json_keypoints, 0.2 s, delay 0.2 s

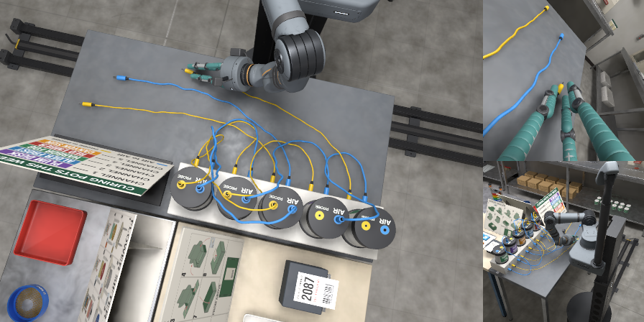R 292 -282 36, -15 -85 -50, -9 -49 87, 24. Base. Camera 769 -69 1058, -20 -1 -98, -19 98 3
{"arm": {"points": [310.4, -179.5, 95.4, 294.3, -271.2, 16.6, 290.4, -292.7, 54.5]}, "base": [0.0, 0.0, 0.000]}

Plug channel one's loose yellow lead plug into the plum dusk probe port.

{"arm": {"points": [309.0, -184.9, 89.6, 293.0, -276.7, 10.8, 289.2, -298.2, 48.8]}, "base": [0.0, -0.1, 0.000]}
